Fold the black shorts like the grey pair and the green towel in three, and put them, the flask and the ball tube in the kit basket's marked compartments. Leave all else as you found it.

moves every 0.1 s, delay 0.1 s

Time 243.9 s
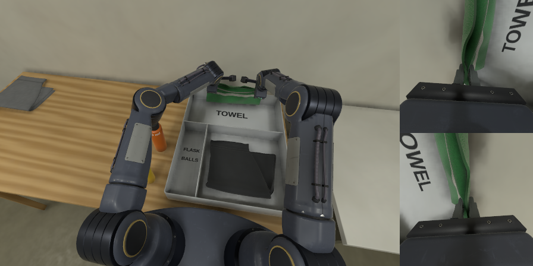C555 R572659429509580560512440579011e565577323 L517659437509580559489560421011e461600343 E508555

hold
hold
R499498499
hold
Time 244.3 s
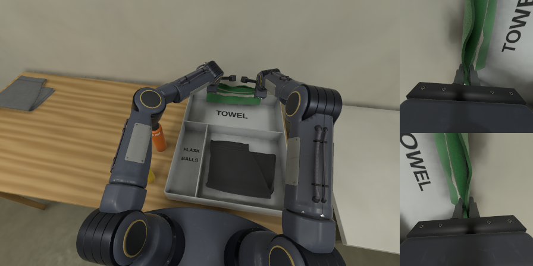C555 R572659429509580560512440579011e565577323 L517659437509580559489560421011e461600343 E508555

hold
hold
hold
hold
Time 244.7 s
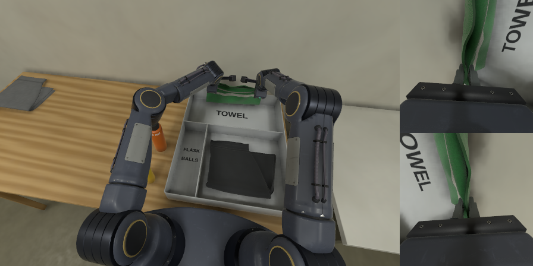C555 R572659429509580560512440579011e565577323 L517659437509580559489560421011e461600343 E508555

R500501497500500500500 L499501497500500500500
R499504496499500500500 L498504496
R499506495499500500500 L498506495499500500500
R499507495499500500500 L498506495
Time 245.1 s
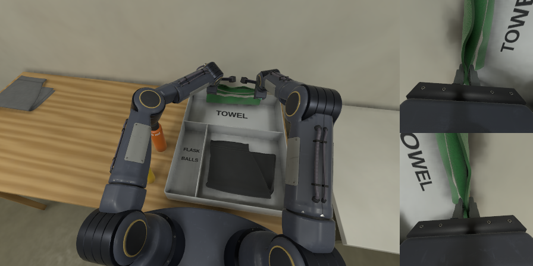C555 R571660428509580559512441580011e565577323 L517660436509580559489560421011e460600343 E508555

R499507494498500500500 L499506494498500500500
R499507493 L498506494
R499506493498500500500 L498506493498500501500
R499506493498499501500 L498506492498500501500
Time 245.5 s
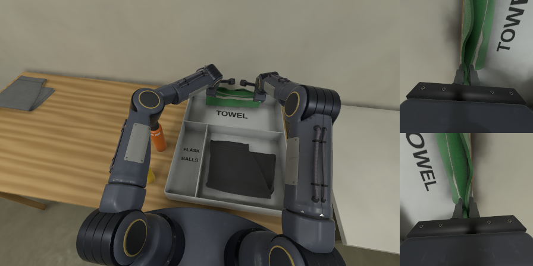C555 R571664425509582556512443581011e565578323 L516664434508582557488557419011e459600343 E508555

R498506492497500501500 L498506491497501500500
R498506490497500500500 L498507490497500500500
R497505489497500500500 L497506489496500501500e497505500
R498505487496500501500 L497505487496500501500e496505501
